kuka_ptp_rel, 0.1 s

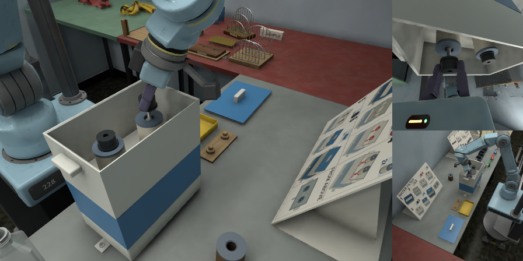R joints -4 20 16 104 -40 98 143, 432 93 257, -36 -22 -91, 53 -85 0, 28. Torso joints 456. Camera 756 -163 516, -50 60 -63, 78 63 -2

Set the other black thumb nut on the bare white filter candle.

PTP_REL {A1 0.00, A2 -0.03, A3 0.00, A4 0.05, A5 0.02, A6 -0.01, A7 0.00}
GRIP(18.7)
